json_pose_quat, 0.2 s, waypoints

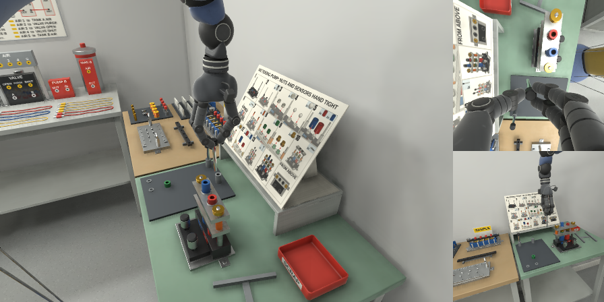R 678 -220 1095, -5 2 -100, -94 34 6, 9, tips 0 -16 176, 15 16 178, -15 15 178. Camera 285 -696 1435, 57 63 -53, 73 -68 -2
{"arm": {"position": [0.678, -0.220, 1.095], "rotation": [0.016, 0.573, -0.819, -0.023], "gripper": 0.009, "thumb": [0.000, -0.016, 0.176], "index": [0.015, 0.016, 0.178], "middle": [-0.015, 0.015, 0.178]}}

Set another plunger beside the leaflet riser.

{"arm": {"position": [0.711, -0.186, 1.068], "rotation": [0.010, 0.573, -0.819, -0.022], "gripper": 0.000, "thumb": [0.000, -0.007, 0.172], "index": [0.015, 0.008, 0.175], "middle": [-0.015, 0.009, 0.175]}}
